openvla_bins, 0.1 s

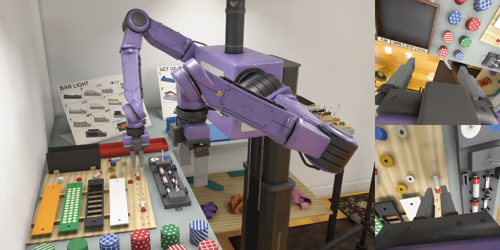R -189 146 1450, 1 93 36, 98 -8 20, 18. L 11 103 873, 1 93 36, -33 -33 88, 94. Base. Camera 1540, -1 -93 -36

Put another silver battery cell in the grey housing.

128 128 128 128 128 128 48 128 128 128 128 128 128 255 128 128 128
